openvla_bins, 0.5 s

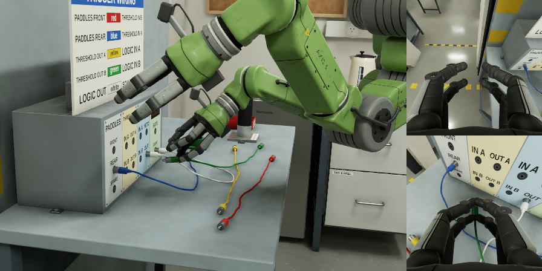R -63 39 1216, -73 68 -10, -34 -23 91, 0, tips 18 -2 146, 18 6 147, -18 10 147, -18 -8 146. L -103 -48 765, -79 54 30, 21 -23 95, 26, tips 18 21 147, 18 -21 146, -18 -21 146, -18 21 147. Base. Camera 1300, 3 -97 -23

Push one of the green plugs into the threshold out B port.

106 133 129 124 198 146 1 128 128 128 128 128 128 128 128 128 128 128 128 128 128 128 128 128 128 52 128 128 128 128 128 128 128 128 128 128 128 128 128 128 128
